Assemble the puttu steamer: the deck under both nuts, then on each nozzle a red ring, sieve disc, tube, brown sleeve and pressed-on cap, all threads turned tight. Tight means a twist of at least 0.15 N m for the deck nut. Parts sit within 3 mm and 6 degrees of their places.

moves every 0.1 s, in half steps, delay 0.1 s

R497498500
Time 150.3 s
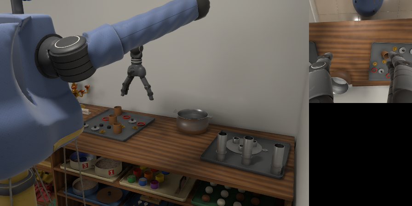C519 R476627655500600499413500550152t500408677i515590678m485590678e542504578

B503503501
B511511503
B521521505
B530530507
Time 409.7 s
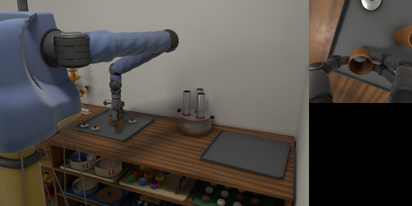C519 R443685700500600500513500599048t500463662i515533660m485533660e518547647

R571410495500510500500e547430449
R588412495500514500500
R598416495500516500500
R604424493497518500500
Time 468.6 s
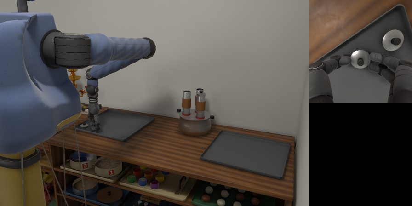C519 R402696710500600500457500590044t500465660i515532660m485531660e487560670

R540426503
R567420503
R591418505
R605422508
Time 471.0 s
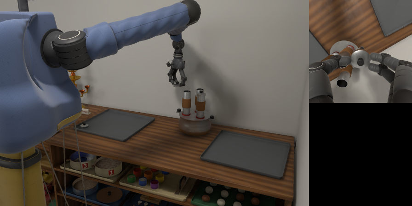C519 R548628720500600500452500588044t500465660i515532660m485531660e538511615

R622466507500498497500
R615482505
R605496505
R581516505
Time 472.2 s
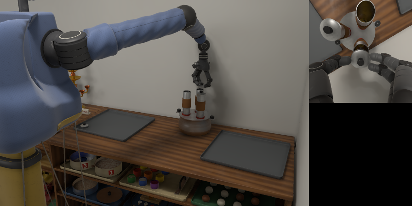C519 R578634723501600500451500587044t500465660i515532660m485531660e534519624

hold
hold
hold
R495494496
R493494498
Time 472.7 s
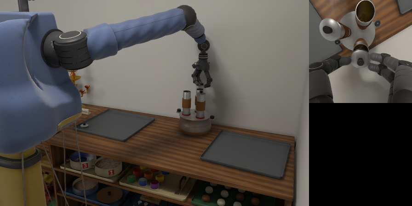C519 R578634723501600500451500587044t500465660i515532660m485531660e534519623

hold
hold
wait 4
R495498496t500518493i500482492m500484493
R491498494t500519493m500483493
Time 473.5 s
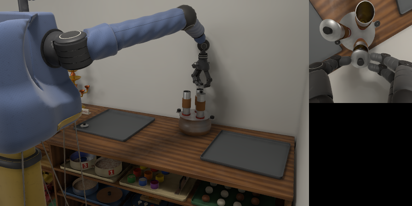C519 R578634723501600500451500587044t500465660i515532660m485531660e535519623

R488500494t500519492i500481491
R485500493
R485500493
R488500494
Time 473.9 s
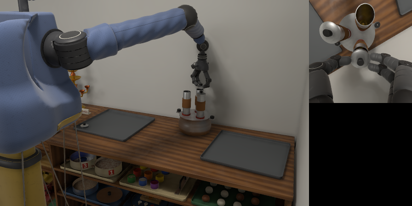C519 R576635722501600500451500587044t500465660i515532660m485531660e536519621

R488500494
R492500496
R495500496
R496502498
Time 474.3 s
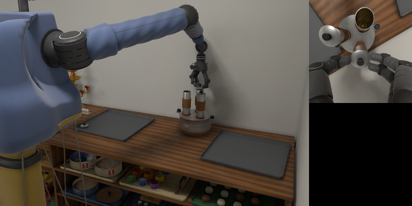C519 R574635721501600500451500587044t500465660i515532660m485531660e536519620

R496502498
R496502498
R496504498
R497506500
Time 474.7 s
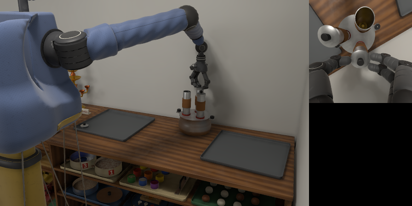C519 R574637721501600500451500587044t500465660i515532660m485531660e536520620

R497506500
R496506498
R498506497
R498508497
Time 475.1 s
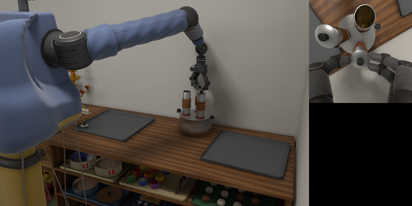C519 R574639721501600500451500587044t500465660i515532660m485531660e537521621

R498510497
R498514497
R498516497
hold
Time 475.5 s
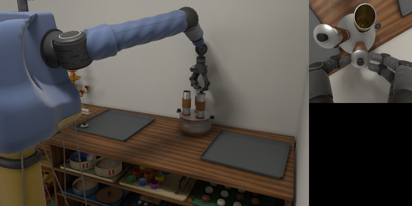C519 R574639721501600501451500587044t500464660i515531660m485531660e537522621

R498514497
R498514497
Rt500521491i500483494
R498510497t500514495i500489497m500489497
R498500497t500503499i500497499m500497499
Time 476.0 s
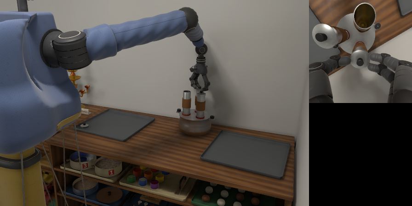C519 R574639721500600501451499587044t500464660i515531659m485530659e537522621

R496492495t500499501i500501500m500501500
R496488495t500498503i500502500m500502500
R495484496t500496507i500504502m500504501
R496480498t500494509i500507508m500507507
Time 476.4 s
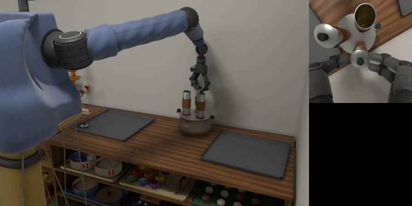C519 R575638721501600500451500587051t500460665i515534661m485533660e537521620

R494474499500498500500t500489514i500514518m500515518
R492460499t500493510
R483450497500494500500e490476510
R464448499500486500500t500498502i500502503m500502503
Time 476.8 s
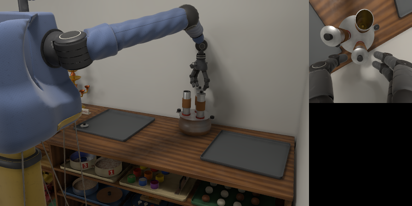C519 R573631721500600500449500586073t500452677i515547677m485547677e536516619

R438458500500474500500t500501500
R410476499497456500500t500501499
R387494501497442500500t500500499
R374510503498430501500t500499500e489478505
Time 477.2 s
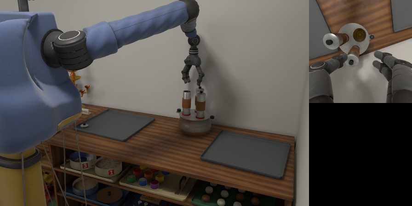C519 R556626721501600500426501567073t500452676i515548678m485548678e536509617

R371520503498422501500
R370528501498416501500e493508515
R370534501500412500500e496520518
R374538501500410500500
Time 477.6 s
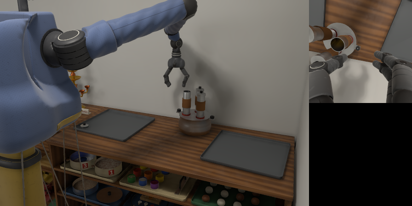C519 R529632721501600500401501512075t500451677i515548678m485548678e534507618

R372538502498406501500e486522532
R372540502498404501500e484526536
R375540502498402501500e475514543
R375538502498402501500e463500552
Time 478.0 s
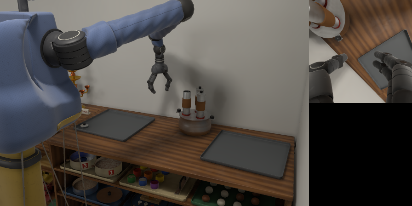C519 R499642722501600500423501437075t500451677i515548678m485548678e529509626

R377538501498402501500
R380538501501402502500e469526550
R381538500501402502500e468532551
R381538500500400500500e456514555
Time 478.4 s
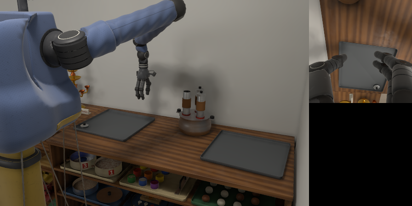C519 R477650722501600500476500403075t500451677i515548678m485548678e521511637

R380536501500400500500e440502564
R378536503500402500500e434502566
R378538503500402500500e427500566
R374540501500402500500
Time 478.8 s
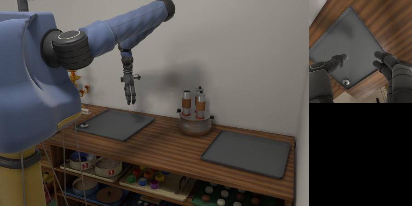C519 R452658723501600500548500412075t500451677i515548678m485548678e506510652

R374538501500402500500
R374538501498406501500
R374540501500408500500e426540559
R375542502501412502500
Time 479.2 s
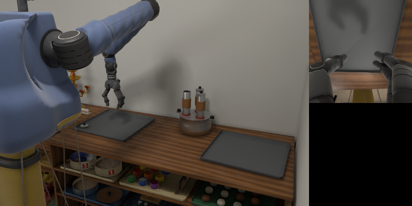C519 R425667723501600500594499465075t500451677i515548678m485548678e487513666

R375544502501416502500
R375546502500422500500
R377550501500428500500
R384556501500438500500e417562543
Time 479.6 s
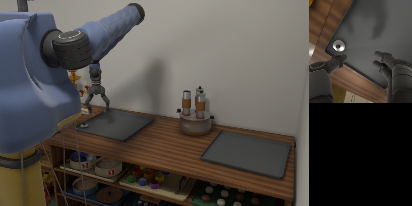C519 R399678723500600499597500523075t500451677i515548678m485548678e465519677

R397560498501448502500e448596533
R423562499501462502500e469596522
R448560501503476500500e472576516
R473550500503488500500e493570508
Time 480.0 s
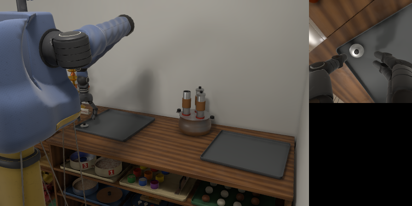C519 R381693724500600500586500552075t500451677i515548678m485548678e455536683

R488536497e513564501
R499516498e513538501
R499506496500500500500e504516499
Re503504500
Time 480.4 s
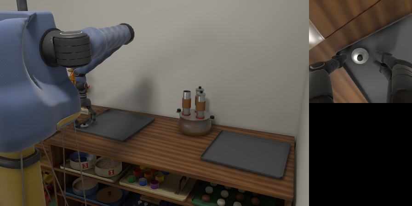C519 R380697723500600500585500552075t500451677i515548678m485548678e457544683

hold
hold
hold
hold
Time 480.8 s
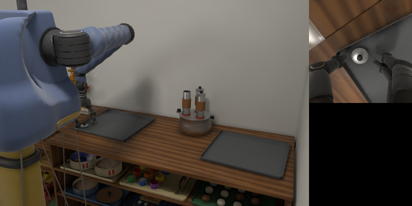C519 R380696723500600500585500552075t500451677i515548678m485548678e457544683

hold
hold
hold
R500498500
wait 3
R499498498
hold
hold
R499508498t500505495i500495495m500495495
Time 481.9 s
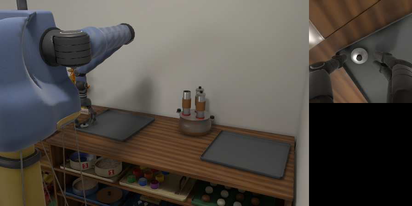C519 R381696723500600500585500552075t500451677i515548678m485548678e457544683

R499518498
R499520498t500506493i500494492m500494492
R502516499t500505492i500496492m500496492
R500514497t500505493i500496493m500496493
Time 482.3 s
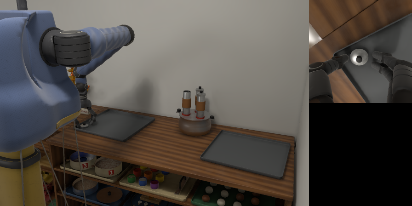C519 R381700723500600500585500552062t500457671i515541672m485541671e457547683

R499512498t500503494i500496493m500496493
R499508498i500496493m500495493
R499506498t500501497i500496494m500496494
Rt500502497i500496497m500496497
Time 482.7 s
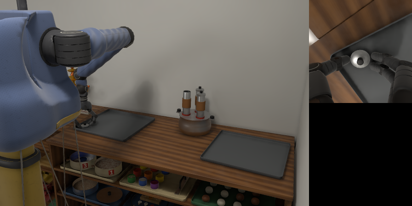C519 R381703723500600500585500552051t500461663i515535661m485534661e456549683

R497500500t500503496i500496499m500496499
Rt500503497i500495500m500495500
Rt500499502i500499500m500499500
Rt500502502i500498499m500498499
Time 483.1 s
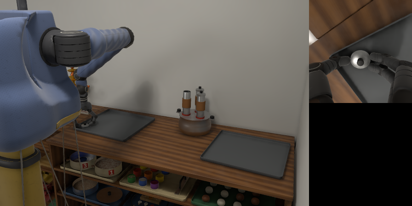C519 R381703723500600500585500552047t500462661i515532661m485531660e456549683

R499500498t500506501i500497498m500497498
R499500498t500509499i500495498m500495498
Rt500508498
Rt500508496i500493498m500493498
hold
R499498498t500509495i500492497m500492497
R499494498t500515494i500488496m500488496
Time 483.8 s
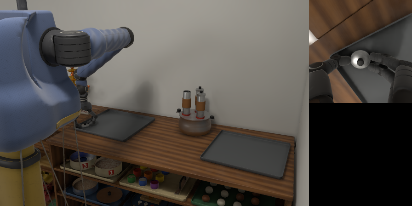C519 R381703723500600500585500552045t500464660i515531660m485532660e456549683

R499486498t500516493i500487495m500487495
R500470497m500486495
R506456498500502500500t500515494i500486495
R525438497500506500500
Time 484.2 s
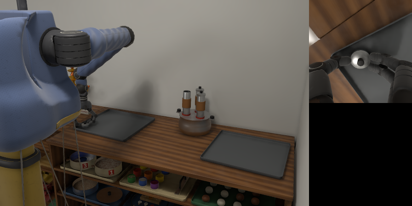C519 R382698723500600500585500552044t500465660i515532660m485532660e458545683

R545426494500510500500
R571420492500516500500
R595424490499524498500
R609428490499530498500
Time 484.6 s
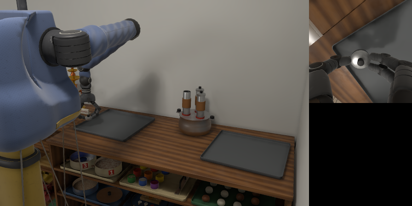C519 R396682722500600501591500541044t500465660i515531660m485532660e473533677

R613436489498532501500
R617444487498536501500
R618448488499538498500
R618452488499542498500e587472439
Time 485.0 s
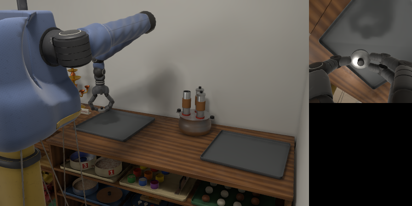C519 R418671720500600501598500520044t500465660i515531660m485532660e495525664

R618452488500544500500e580472437
R619454487500544500500
R619456487499546498500
R619456487497548500500
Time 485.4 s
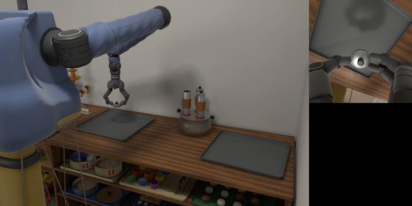C519 R444662718500600501599500487044t500465660i515531660m485532660e513519649

R619456487497548500500
R621456489500548500500
R621456489500546500500e555484430
R619456487499546498500
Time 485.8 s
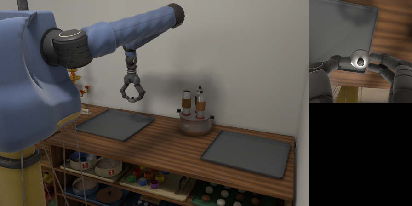C519 R474652715499600500586501449044t500465660i515531660m485532660e527516633

R618454488499546498500
R618454488500546497500
R619456487500546497500
R621456486499544498500e531492445
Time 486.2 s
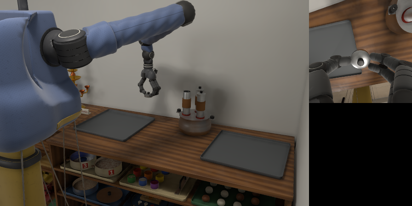C519 R500643713500600500564500423044t500465660i515531660m485532660e536514619

R619454487500542500500e525490452
R621454489499538498500
R618456488499536498500
R611460489500532497500
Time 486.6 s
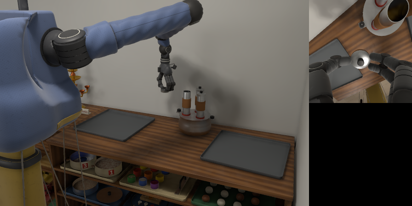C519 R523635711499600500542500409044t500465660i515531660m485532660e542511608

R599470490500528497500
R582486490499520498500
R562498494499514498500e503508498
R536514496500508497500e502514503
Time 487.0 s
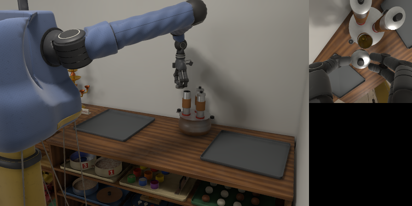C519 R544631709499600500524500403044t500465660i515531660m485532660e544512604

R513520498500504497500e500514507
R500516497
hold
R497496500
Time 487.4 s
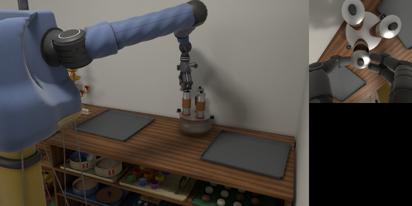C519 R548634708500600500522500402044t500465660i515531660m485532660e544513604

hold
Rt500514495i500486494m500485494
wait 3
R496496498
R494494499
hold
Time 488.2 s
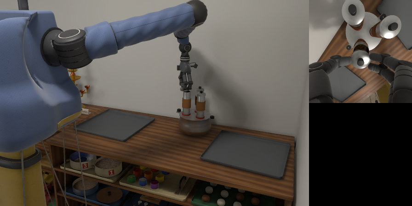C519 R548634709500600500522500402044t500465660i515531660m485531660e544513605

hold
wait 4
R499496498t500518494i500483492m500483492
R504498499498500501500t500518493m500482492
R507500500t500519493i500482492
